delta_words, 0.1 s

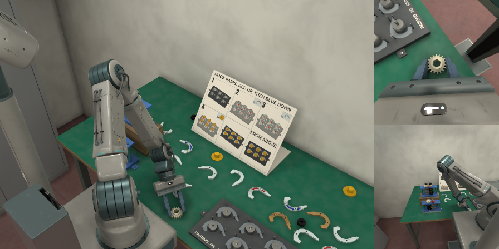R -52 1132 813, 25 75 -62, -93 1 -36, 43. Base. Camera 1971, -1 66 75, 100 1 0

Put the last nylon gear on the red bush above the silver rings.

R left 4 up 23 away 4 tipaway 0 close 10 B500500500
